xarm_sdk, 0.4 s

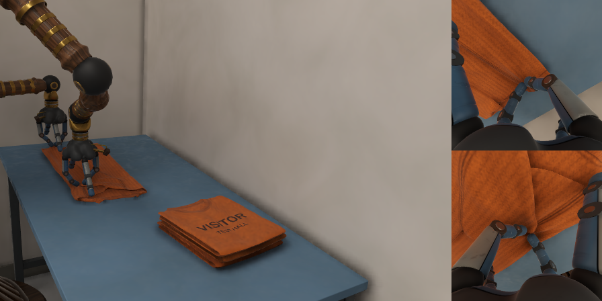R 416 -141 819, 1 3 -100, -99 17 0, 9, tips 0 -13 175, 140 0 163, 0 15 176, -143 0 160. L 490 313 844, 0 0 -100, -99 17 0, 0, tips 0 6 176, 146 0 157, 0 -13 176, -145 0 159. Base. Camera -290 -1683 1489, 66 69 -30, 74 -67 7
right.set_servo_cartesian([415.6, -140.7, 818.7, -179.9, 1.8, -99.7])
right.set_gripper_position(38)
right.move_thumb(0.0, -13.2, 175.0)
right.move_index(140.1, 0.0, 162.8)
right.move_middle(-0.2, 15.2, 176.4)
right.move_ring(-142.5, 0.0, 160.3)
left.set_servo_cartesian([489.5, 312.9, 843.8, 179.8, 0.1, -99.8])
left.set_gripper_position(0)
left.move_thumb(0.0, 6.0, 176.1)
left.move_index(145.6, 0.0, 157.3)
left.move_middle(0.1, -12.9, 176.2)
left.move_ring(-144.6, 0.0, 158.9)
base.move(0.0, 0.0, 0.0)

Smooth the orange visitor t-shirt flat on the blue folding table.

right.set_servo_cartesian([415.6, -141.3, 815.1, -180.0, 1.8, -99.8])
right.set_gripper_position(77)
right.move_thumb(0.0, -18.2, 178.5)
right.move_index(144.0, 0.0, 159.4)
right.move_middle(-0.1, 17.8, 177.9)
right.move_ring(-142.7, 0.0, 160.1)
left.set_servo_cartesian([502.9, 310.9, 844.7, 179.8, 0.1, -99.8])
left.move_thumb(0.0, -7.2, 167.3)
left.move_index(145.7, 0.0, 157.2)
left.move_middle(0.2, 1.7, 167.3)
left.move_ring(-146.4, 0.0, 157.6)
